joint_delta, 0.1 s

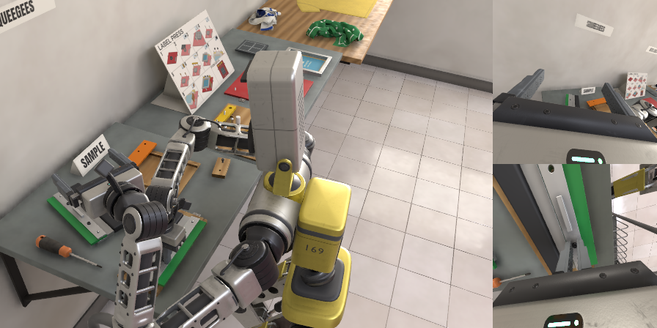R joints 98 -13 -87 86 -82 92 -162, 304 152 896, 0 0 -100, -99 15 0, 10. L joints 66 57 5 124 -98 81 23, 398 259 1258, 86 -50 -7, -50 -87 2, 110. Torso joints 300. Base. Camera -77 853 1861, 19 -75 -63, -96 -29 5

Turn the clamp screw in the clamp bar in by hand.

R501500499500501499520490 B500500500
